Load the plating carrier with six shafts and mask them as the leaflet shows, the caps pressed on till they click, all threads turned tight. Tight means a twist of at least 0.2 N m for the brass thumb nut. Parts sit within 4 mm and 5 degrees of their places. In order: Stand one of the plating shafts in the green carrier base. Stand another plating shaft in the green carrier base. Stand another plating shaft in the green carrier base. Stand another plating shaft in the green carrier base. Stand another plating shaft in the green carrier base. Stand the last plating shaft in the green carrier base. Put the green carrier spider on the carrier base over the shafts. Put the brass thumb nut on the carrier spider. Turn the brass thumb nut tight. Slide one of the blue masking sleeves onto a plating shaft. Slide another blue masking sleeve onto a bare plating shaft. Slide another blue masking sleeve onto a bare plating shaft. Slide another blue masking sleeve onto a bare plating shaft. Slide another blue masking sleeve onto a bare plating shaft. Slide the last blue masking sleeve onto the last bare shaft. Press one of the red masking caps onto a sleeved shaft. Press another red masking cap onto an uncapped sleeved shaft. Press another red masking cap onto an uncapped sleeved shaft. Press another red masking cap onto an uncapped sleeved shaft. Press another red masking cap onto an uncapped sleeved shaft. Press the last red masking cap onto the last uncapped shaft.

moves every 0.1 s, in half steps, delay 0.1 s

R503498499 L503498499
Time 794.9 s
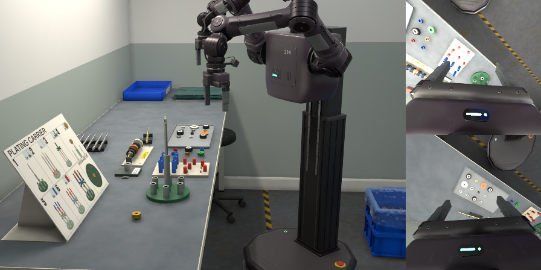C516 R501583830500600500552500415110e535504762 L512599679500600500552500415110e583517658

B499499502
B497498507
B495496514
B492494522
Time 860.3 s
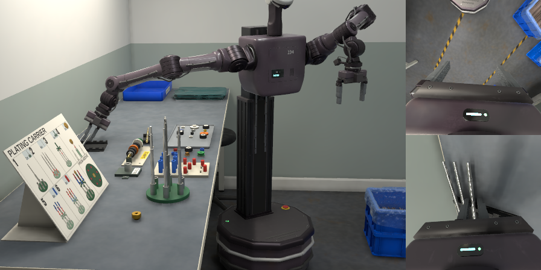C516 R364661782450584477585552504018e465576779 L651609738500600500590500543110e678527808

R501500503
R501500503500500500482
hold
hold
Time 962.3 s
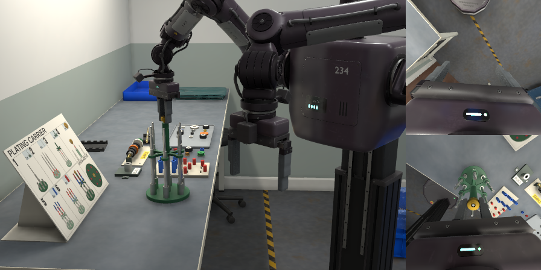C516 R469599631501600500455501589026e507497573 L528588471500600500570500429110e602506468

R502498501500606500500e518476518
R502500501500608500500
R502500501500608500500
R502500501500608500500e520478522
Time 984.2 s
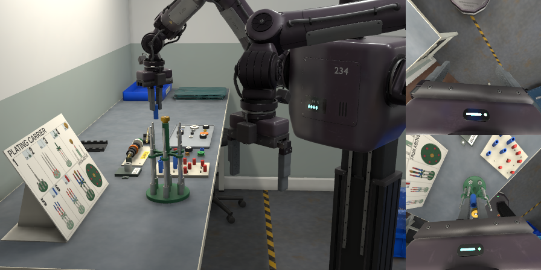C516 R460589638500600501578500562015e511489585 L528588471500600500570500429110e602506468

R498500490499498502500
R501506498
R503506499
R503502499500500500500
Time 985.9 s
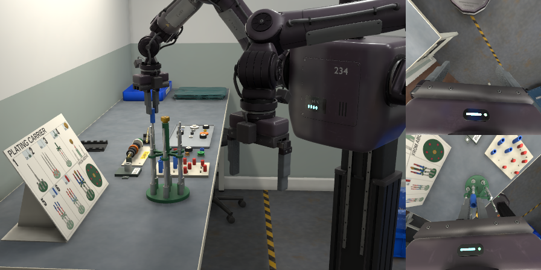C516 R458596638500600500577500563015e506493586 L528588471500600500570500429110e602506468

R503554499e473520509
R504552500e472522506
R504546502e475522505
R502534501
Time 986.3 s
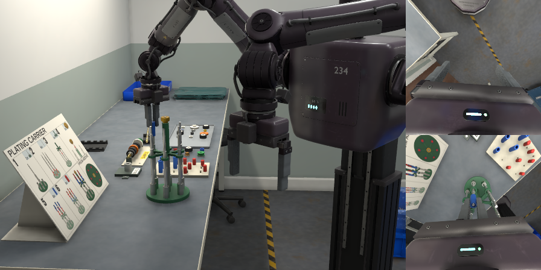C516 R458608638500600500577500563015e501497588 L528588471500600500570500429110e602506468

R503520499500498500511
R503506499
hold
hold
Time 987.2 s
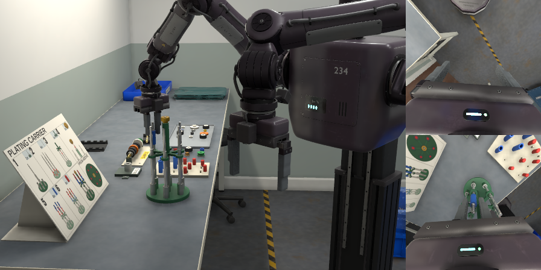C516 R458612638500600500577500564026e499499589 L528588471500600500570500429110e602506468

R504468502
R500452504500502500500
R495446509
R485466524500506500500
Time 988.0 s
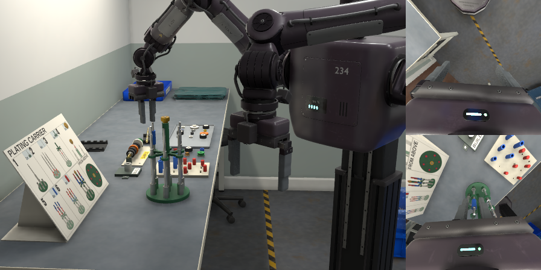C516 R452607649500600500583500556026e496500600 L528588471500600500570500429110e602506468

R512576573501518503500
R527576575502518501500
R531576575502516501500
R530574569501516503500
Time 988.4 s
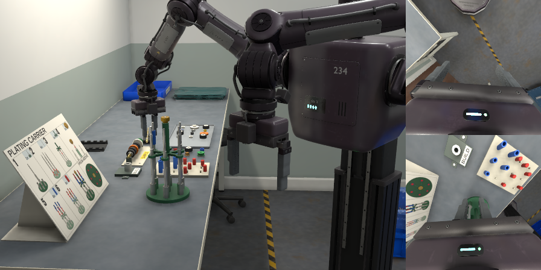C516 R454624665500600500589500545026e489511614 L528588471500600500570500429110e602506468

R527570561500514500500
R520560544500510500500
R512546529502506501500
R507528513
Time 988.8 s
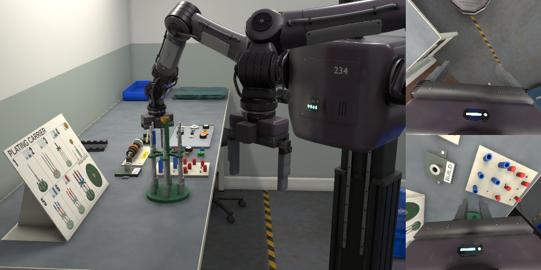C516 R459639677500600500593500536026e487521625 L527588471500600500570500429110e602506468

R504514500
R503504499
R502500501
hold
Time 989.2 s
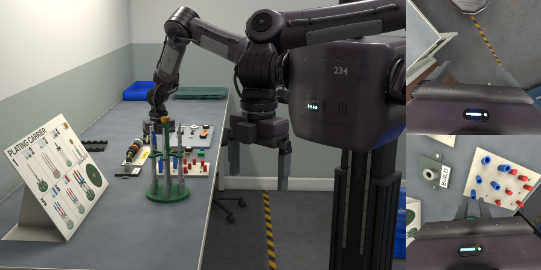C516 R459642678500600500593500536026e487522626 L528588471500600500570500429110e602506468

hold
hold
hold
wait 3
R503504499499502502500
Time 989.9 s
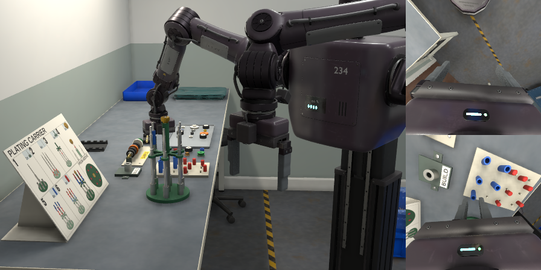C516 R459642678500600500593500536026e487522626 L528588471500600500570500429110e602506468

R504510497
R504520497500500500500
R503526499
R501530498
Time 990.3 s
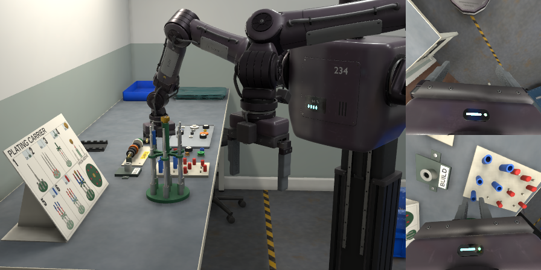C516 R459647678500600500593500535026e487525627 L528588471500600500570500429110e602506468

R503528499
R504522497
R503512499
R503504499
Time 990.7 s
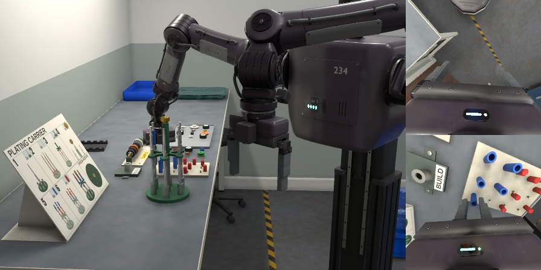C516 R459652677500600500593500535026e486528629 L528588471500600500570500429110e602506468

hold
hold
R502498501500500500474
hold
hold
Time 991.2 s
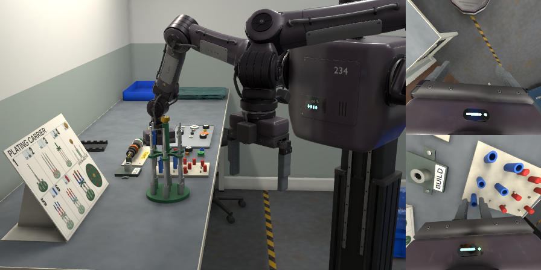C516 R459652677500600500593500536026e486528629 L528588471500600500570500429110e602506468

hold
hold
hold
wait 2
R503486499
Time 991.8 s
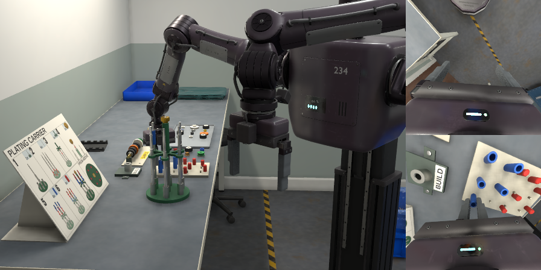C516 R459652677500600500593500535015e486528629 L528588471500600500570500429110e602506468

R504472497
R506450492
R509430482500498500500
R514412469500496500500e513438453
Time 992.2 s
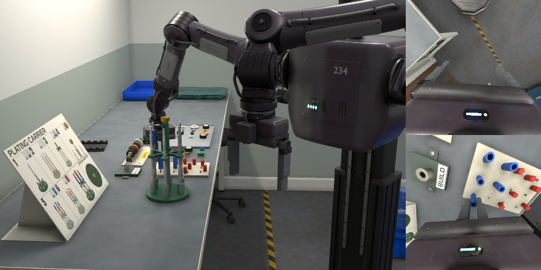C516 R459645676500600500593500536015e487521624 L527588471500600500570500429110e602506468

R517400459500494500500
R518394455498494499500
R518394453498492499500
R518394451498492499500
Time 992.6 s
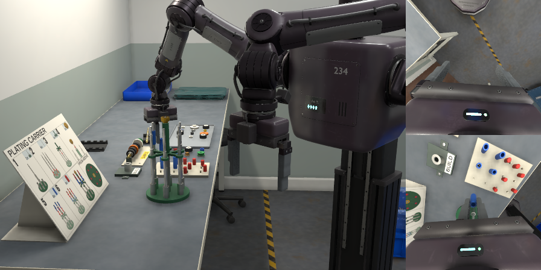C516 R462623667499600500592500540015e493506610 L528588471500600500570500429110e602506468

R519394449500494500500
R520398447500494500500
R521402446499492497500
R523414442499494497500
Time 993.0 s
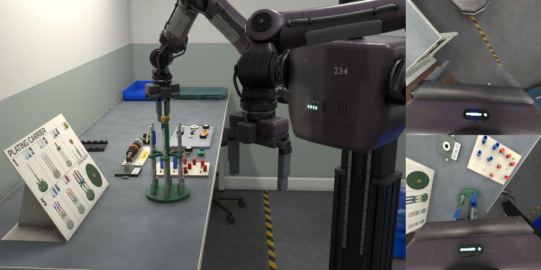C516 R466600656499600501590501545015e504494594 L528588471500600500570500429110e602506468

R524432440498494499500
R519460449
R514486464500498500500
R509502482500498500500e508496488
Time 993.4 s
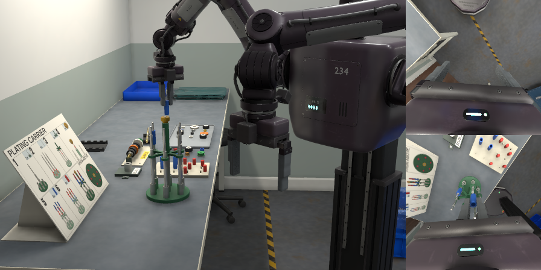C516 R470588644499600500588500548015e513489583 L528588471500600500570500429110e602506468

R505508496e500498500
R502506501e496502503
hold
R503498499500500500500
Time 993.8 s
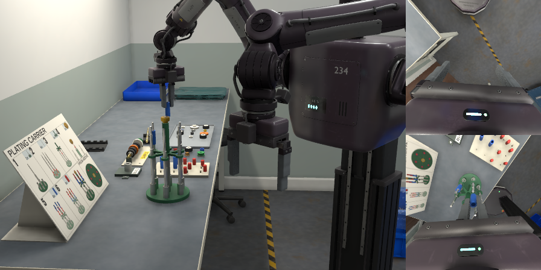C516 R470589643500600500588500548015e513489584 L527588471500600500570500429110e602506468

hold
hold
hold
hold
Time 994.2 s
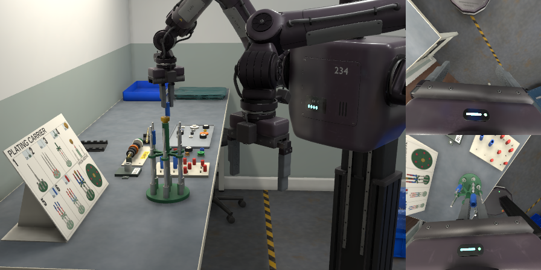C516 R470589642500600500588500548015e513489584 L528588471500600500570500429110e602506468

hold
R504498500
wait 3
R501502503
R502506505
R501512507
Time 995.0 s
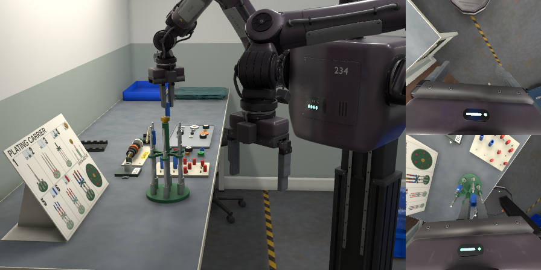C516 R470590643500600500588500548015e512489584 L528588471500600500570500429110e602506468

R499520506
R500532504
R503540504
R504548502
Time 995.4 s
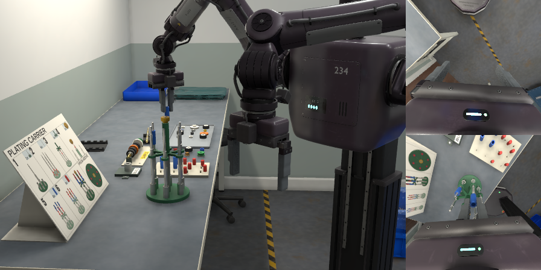C516 R470596644500600500588500548015e507492586 L528588471500600500570500429110e602506468

R503554499
R503552499
R504546500
R504532500
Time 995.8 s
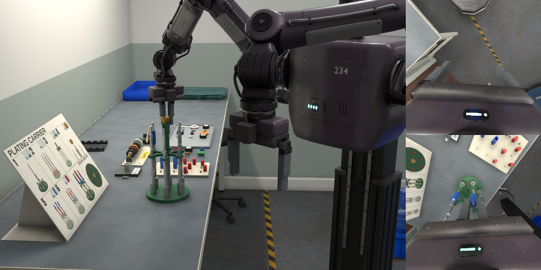C516 R470608644500600500587500548015e501497588 L527588471500600500570500429110e602506468

R502518501502500501511
R503508499
hold
hold
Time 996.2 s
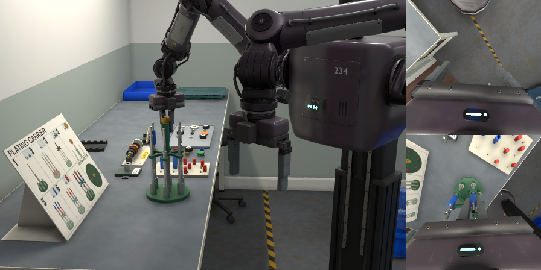C516 R470612644500600501588500548026e500498588 L528588471500600500570500429110e602506468

hold
hold
hold
R502486501
R502472501
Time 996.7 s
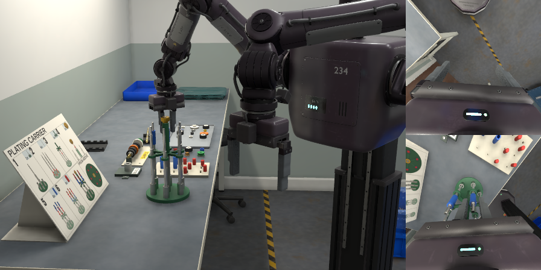C516 R470611644500600501588500548026e500498588 L527588471500600500570500429110e602506468

R501456503
R499448506
R492458520500504500500
R482482536498508499500
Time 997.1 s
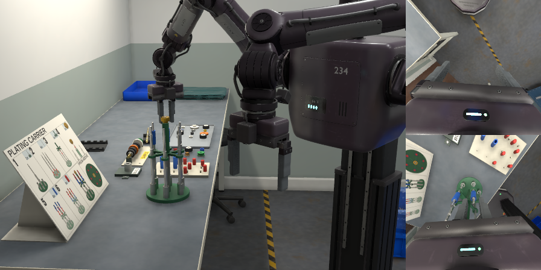C516 R469601646500600501588500547026e504494588 L528588471500600500570500429110e602506468

R473516552497510501500
R473544565500514500500
R484560570500514500500e463534571
R499564572502514501500
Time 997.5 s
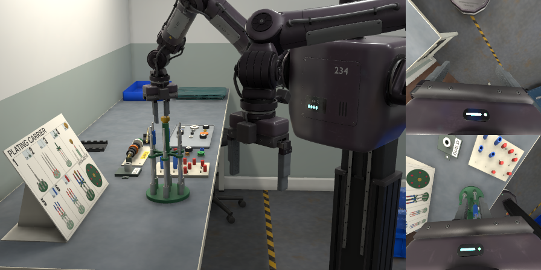C516 R463610659501600500592500539026e497500602 L527588471500600500570500429110e602506468

R517566572501516503500
R528566573501516503500
R530568574500516500500
R530568574500514500500
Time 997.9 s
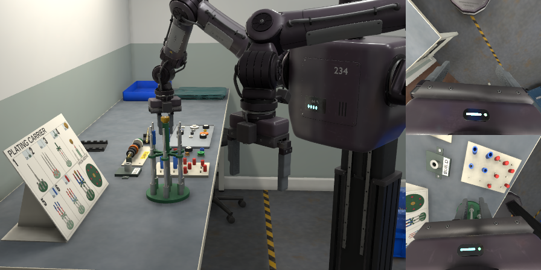C516 R467625676500600500596500527026e492510618 L528588471500600500570500429110e602506468

R527566566502512501500
R524560553502512501500
R517548536
R511536522501504503500
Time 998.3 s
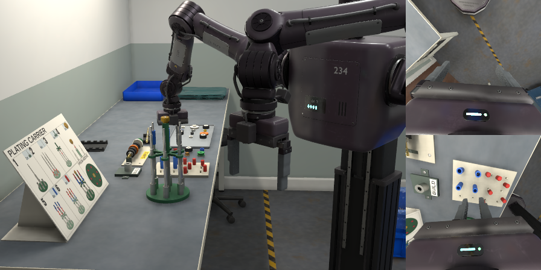C516 R472639688500600500598500520026e490520631 L528588471500600500570500429110e602506468

R506524510
R504512502500502500500
R503504499
R503500499
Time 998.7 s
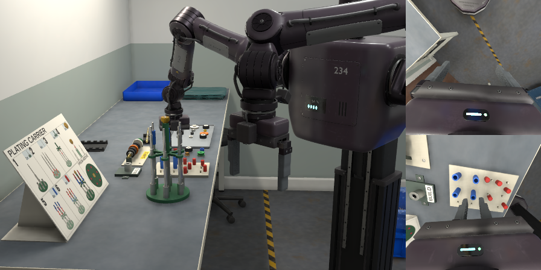C516 R472642689500600500598500518026e490523633 L528588471500600500570500429110e602506468

hold
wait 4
R503504499
R503510499
R503520499
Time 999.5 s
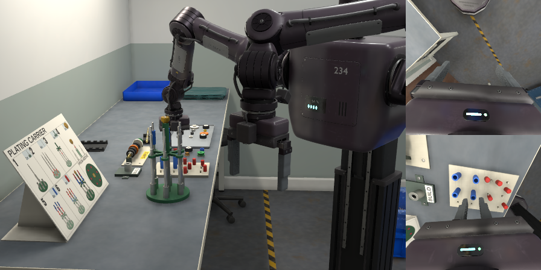C516 R472643689500600500598500518026e490523634 L528588471500600500570500429110e602506468

R501526498
R501530498
R503530499
R503522499
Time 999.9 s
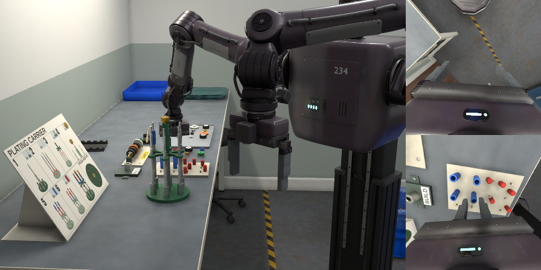C516 R472650688500600500598500518026e490527636 L528588471500600500570500429110e602506468

R503512499
R503504499
hold
hold
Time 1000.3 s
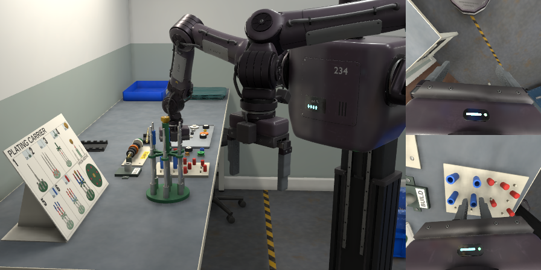C516 R472653688500600500598500518026e490528637 L528588471500600500570500429110e602506468

R503498499500500500474
hold
hold
hold
hold
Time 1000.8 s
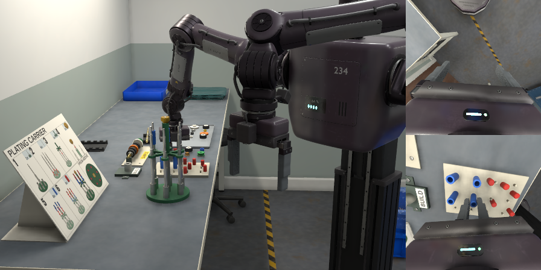C516 R472653688500600500598500518015e490528637 L528588471500600500570500429110e602506468

hold
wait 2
R502486501
R501472498500498500500
R501452489500494500500
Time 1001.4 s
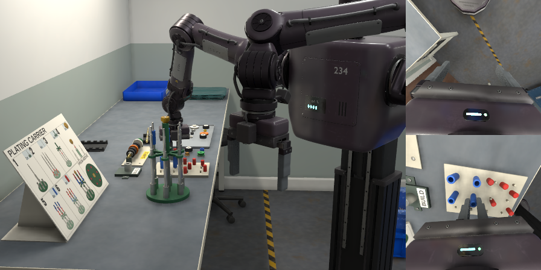C516 R472650688500600500598500519015e490527636 L528588471500600500570500429110e602506468

R500432478500492500500
R497414462500486500500
R495404453500482500500
R492400446500480500500
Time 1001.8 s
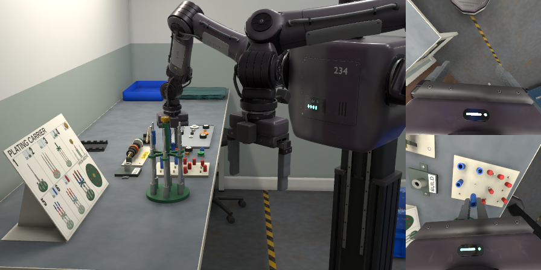C516 R471632681500600501596500528015e490515623 L528588471500600500570500429110e602506468

R492398442498478499500
R492398442498476499500
R492400442498476499500e533444432
R493400440498476499500
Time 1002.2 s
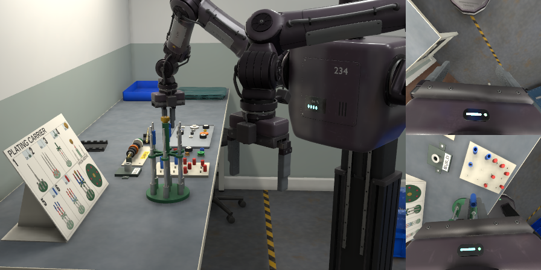C516 R468610668500600500589500545015e495501606 L528588471501600500570500429110e602506468

R491402439500478500500
R488414431500478500500
R489432420498476499500
R485452407498476499500
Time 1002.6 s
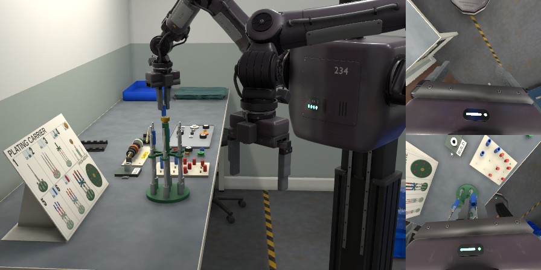C516 R465591652500600500580500560015e505493591 L528588471500600500570500429110e602506468

R482468399500478500500
R483480397500478500500
R484488404498480499500
R490500427498486499500
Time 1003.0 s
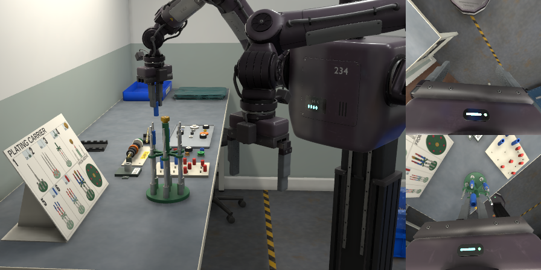C516 R461587630500600500569500572015e512492577 L528588471500600500570500429110e602506468

R494510454499490502500
R498512479
R501510494
R503506499
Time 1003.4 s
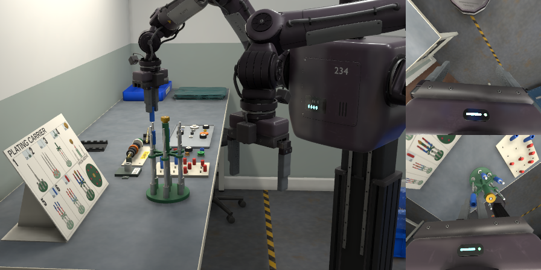C516 R460589623500600500566500575015e513493573 L528588471500600500570500429110e602506468

hold
hold
hold
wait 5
R501500503
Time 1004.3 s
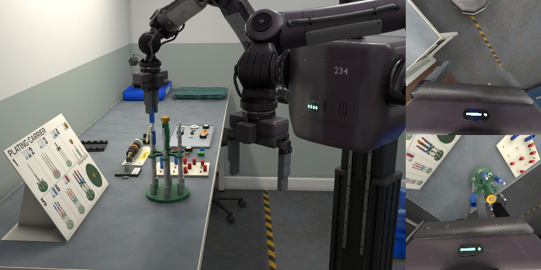C516 R460590623500600500566500575015e513493573 L528588471500600500570500429110e602506468

R500504504
R497512505
R497520505
R498530504
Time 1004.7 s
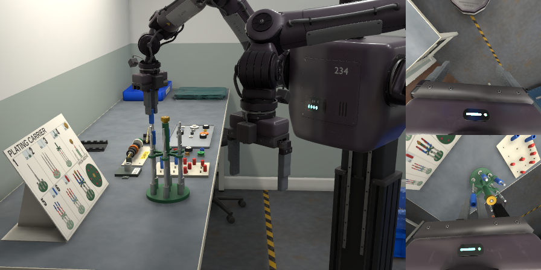C516 R459592624500600500566500575015e510494574 L528588471500600500570500429110e602506468

R499540502
R502550501e475518505
R503554499
R504552500
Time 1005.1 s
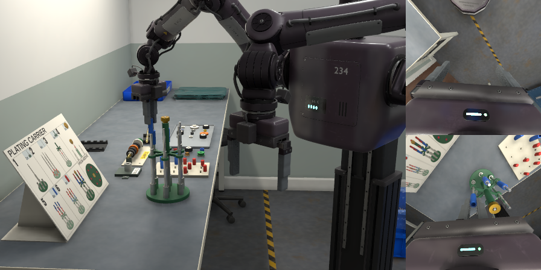C516 R458602625500600500566500575015e505498575 L528588471500600500570500429110e602506468

R504544500
R504532502500500500500
R503520499500500500511
R503508499
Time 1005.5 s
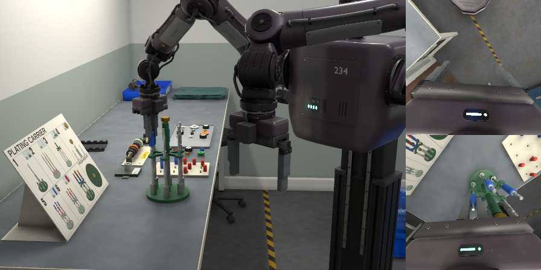C516 R458611625500600500566500575015e501502575 L527588471500600500570500429110e602506468

hold
hold
hold
hold
